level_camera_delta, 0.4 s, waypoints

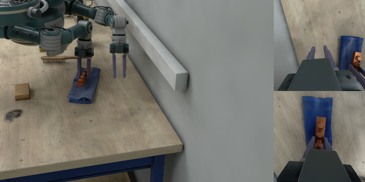R -226 791 1559, -3 98 -20, -99 0 15, 30. L -56 734 1466, 3 94 -34, -99 0 -10, 30. Camera 848, 1 48 87, 100 -3 0

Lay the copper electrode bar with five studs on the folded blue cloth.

R500517500500500500470 L500500500
